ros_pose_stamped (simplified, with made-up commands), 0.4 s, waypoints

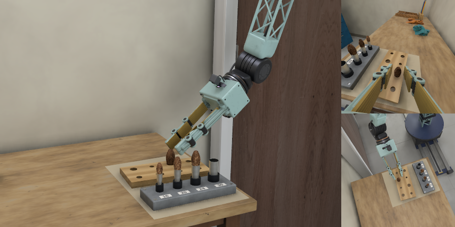R 722 -599 857, 80 8 -60, 9 -100 -1, 40. Camera 1323 561 1311, -43 -86 -27, -90 44 1
pose: {position: {x: 0.7218, y: -0.5992, z: 0.8572}, orientation: {x: -0.893, y: -0.039, z: -0.448, w: 0.023}}
gripper: {position: 0.0401}

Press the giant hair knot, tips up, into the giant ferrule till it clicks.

pose: {position: {x: 0.7408, y: -0.5977, z: 0.8304}, orientation: {x: -0.894, y: -0.038, z: -0.446, w: 0.017}}
